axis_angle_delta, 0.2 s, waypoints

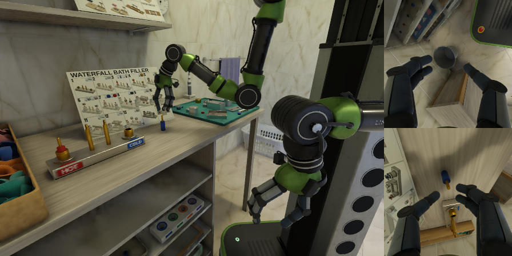R 492 -280 104, 9 33 -94, -73 66 16, 30, tips 0 -24 145, 12 23 147, -12 22 146. L 209 220 -27, 38 0 -93, -93 0 -38, 60, tips 0 39 145, 12 -38 146, -12 -38 146. Base. Camera 393 521 314, -4 -93 -36, -100 5 -2

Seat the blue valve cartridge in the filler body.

right position: 0.4 1.0 0.1; rotation: -0.88 0.42 0.22 15.3; gripper: 3.0; thumb: 0.0 0.1 0.0; index: 0.0 0.0 0.0; middle: 0.0 0.1 0.0
left position: 0.0 0.0 0.0; gripper: 6.0; thumb: 0.0 0.0 0.0; index: 0.0 -0.1 0.0; middle: 0.0 -0.1 0.0
